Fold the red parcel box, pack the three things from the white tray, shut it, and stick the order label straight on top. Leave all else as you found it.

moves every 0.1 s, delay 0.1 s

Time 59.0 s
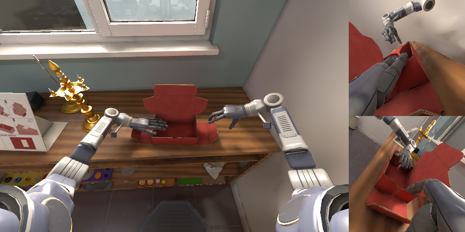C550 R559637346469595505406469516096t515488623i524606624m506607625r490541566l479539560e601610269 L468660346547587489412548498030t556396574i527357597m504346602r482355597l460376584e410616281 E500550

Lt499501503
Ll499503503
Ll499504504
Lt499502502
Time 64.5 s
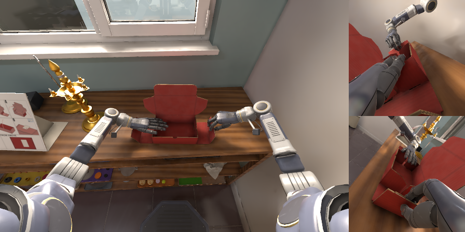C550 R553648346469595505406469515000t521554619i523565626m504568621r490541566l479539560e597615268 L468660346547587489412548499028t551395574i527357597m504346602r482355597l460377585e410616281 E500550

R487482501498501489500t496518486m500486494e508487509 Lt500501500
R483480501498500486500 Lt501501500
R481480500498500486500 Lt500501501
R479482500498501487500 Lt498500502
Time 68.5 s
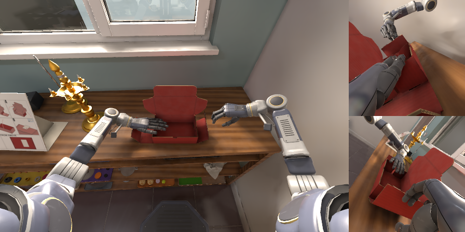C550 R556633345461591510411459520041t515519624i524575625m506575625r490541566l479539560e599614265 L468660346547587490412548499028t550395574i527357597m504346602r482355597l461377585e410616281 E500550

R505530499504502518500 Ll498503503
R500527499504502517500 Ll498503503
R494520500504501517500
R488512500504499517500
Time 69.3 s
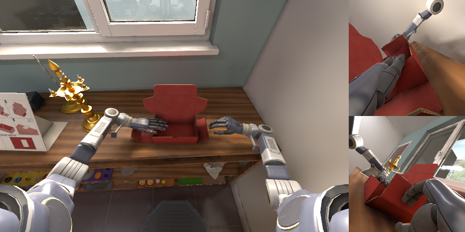C550 R550646345418553520448415512041t515519624i524575625m506575625r490541566l479539560e585623267 L468660346547587489412548499028t550395574i527357597m504346602r482355597l460378586e410616281 E500550

R474489501500497500500
R474488501498496491500
R475489500497496485500
R475491501498495484500
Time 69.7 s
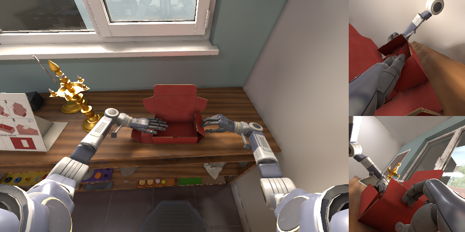C550 R538642346419557514444418510041t515519624i524575625m506575625r490541566l479539560e584624266 L468660346547587489412548499028t550395574i527357597m504346602r482355597l460378585e410616281 E500550

R474494502499492485500
R476498503499492485500
R481501502498495484500 Ll500502502
R486503500499497483500e509490510
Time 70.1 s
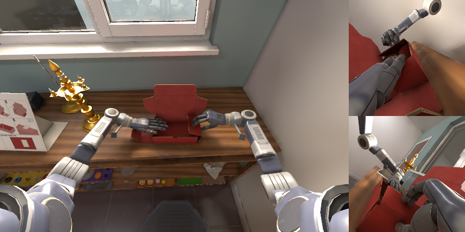C550 R530641347432573506427431505042t515519624i524575625m506575625r490541566l479539560e585621270 L468660346547587489412548498028t550394574i527357597m504346602r482355597l460378585e410616281 E500550

R491504500499499482500 Ll500502503
R494505500499500481500
R494506499500500482500 Ll499502503
R496505499500500486500
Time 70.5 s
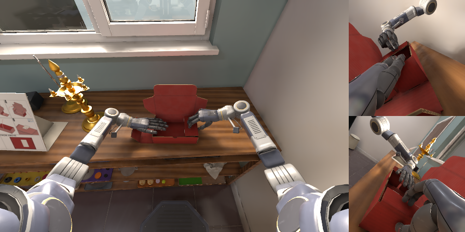C550 R526643347454589502411454505042t515518624i524575625m506575625r490541566l479539560e589617274 L468660346547587489412548499028t550395574i527357597m504346602r482355597l461377585e410616281 E500550

R498502500
Ll499504504
R500500500500500500500 Ll499504505
Ll498503503
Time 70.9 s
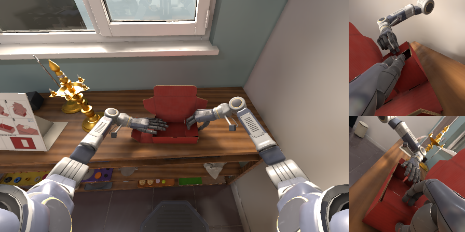C550 R525644347466594502406466505042t515518624i524575625m506575625r490541566l479539560e590615276 L468660346547587490412548499028t550395574i527357597m504346602r482355597l461377585e410616281 E500550

Rm500499500 Ll498502502
Ll498502502
R498502500500500496500
R497504500499500489500
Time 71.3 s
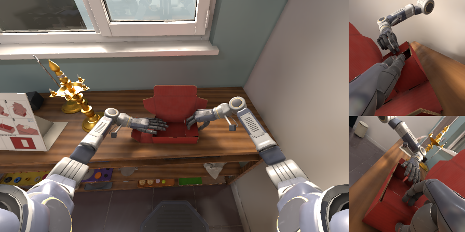C550 R526644347466594502406466505042t515518624i524575625m506575625r490541566l479539560e590615276 L468660346547587490412548499028t550394574i527357597m504346602r482355597l460377585e410616281 E500550

R496505500499500485500 Ll498502502
R496505500500500484500t500500501 Ll498503503
R495506500500500483500e502485516 Ll498502502
R496506500499500483500 Ll499503503
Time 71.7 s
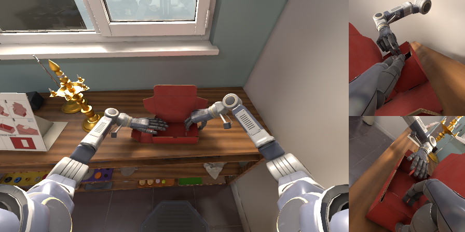C550 R525647347488599501401488505042t515518625i524575625m506575625r490541566l479539560e591609283 L468660346547587489412548499028t550394574i527357597m504346602r482355597l460377585e410616281 E500550

R497504500499500487500
Rt501502499
Rm501499501 Lt498501502
hold
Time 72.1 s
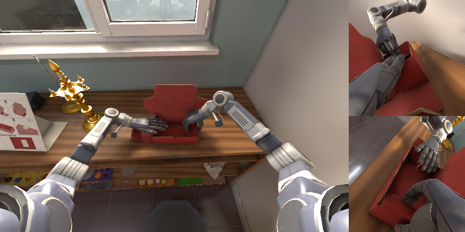C550 R524648347504600500400504505043t515517625i524575625m506575625r490541566l479539560e591606286 L468660346547587489412548499028t550394574i527357597m504346602r482355597l460378585e410616281 E500550

R500501499500500500500
Rt500502500m500499500
Rt500501500i500496500m499498499
R501501500 Lt499500502
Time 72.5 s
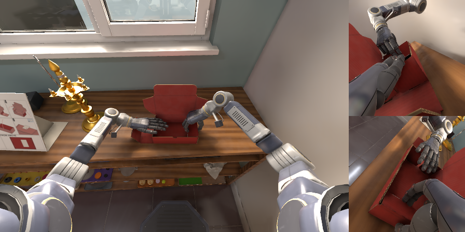C550 R524648347503600500400503505042t515518624i524575625m507575626r490541566l479539560e591606286 L468660346547587489412548498028t549395574i527357597m504346602r482355597l460378585e410616281 E500550

R502501500i500496500 Ll500501502
R502502500t500501500i500499500
R502502500t501511498i499496499m500495499r500500499l500501499 Lt501501501
R503502501t501508499i500497499m500496499r500500498l500501498 Ll499502503
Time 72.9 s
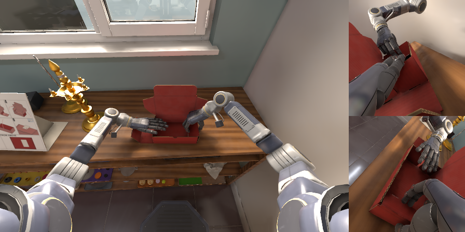C550 R525649347503600500400503505040t515517624i524572625m506574625r490541566l479539560e591607286 L468660346548587489412548499028t550395575i527357597m504346602r482355597l460375583e410616281 E500550

R503502501t500507499m500496499 Lt502502501l499503503
R502501500t500506499i500496500m500496499r500500498l501500498 Ll498504504
R502502500t500506499i499495500m500495499 Lt502501501
R502503500t500506499i499494499m500495499r500500498 Lt501501501l497503503
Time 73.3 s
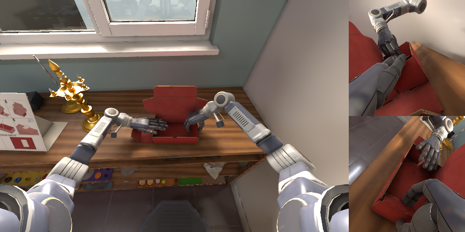C550 R526649347503600500400503505030t515525623i524569625m506570624r490541563l479539557e591607285 L468660346548587490412548499029t552396575i527357597m504346602r482355597l461377585e410616281 E500550

R501503500500499500500t500507499i499494499m500495499l500500499 Lt499500500
R501503499t500508499i500493499m500495499 Lt497499501l497502501
R501504499t500509499i500493499m500494499 Lt499500501l497502501
R502505499t500510498i499493498m500494499r500501499l500501499 Lt498500501l497502501
